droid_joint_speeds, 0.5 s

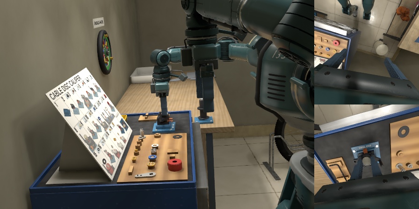R joints 83 78 -83 105 89 -91 31, 411 -411 71, 0 0 -100, 7 100 0, 24. L joints 132 51 -98 120 -55 98 -110, 326 183 263, 0 0 -100, 0 100 0, 110. Torso joints 465. Base. Camera 419 953 466, 1 -97 -26, -100 1 -8

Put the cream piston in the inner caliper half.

[0.00, 0.00, 0.00, 0.00, 0.00, 0.00, 0.00, 0.64, 0.00, 0.00, 0.00, 0.00, 0.00, 0.00, 0.00, 0.00, 0.000, 0.000, 0.000, 0.000]
